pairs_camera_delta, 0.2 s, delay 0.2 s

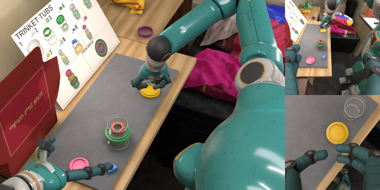R 24 -29 1419, -10 43 90, 96 -19 19, 14, tips 0 -17 128, 12 14 130, -12 14 130. L -142 132 930, 45 -24 86, 88 28 -38, 126, tips 0 75 145, 12 -74 147, -12 -74 147. Base. Camera 1048, 1 -72 -70

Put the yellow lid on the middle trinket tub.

R: position x=+9 y=-1 z=+22 rotation rx=+2.1 ry=+2.5 rz=+4.5 grip=-1 thumb thumb_x=+0 thumb_y=+1 thumb_z=+1 index index_x=+0 index_y=+1 index_z=+1 middle middle_x=+0 middle_y=+1 middle_z=+1 | L: position x=+0 y=+0 z=+0 | base forward=+0 left=+0 turn_left=+0.0
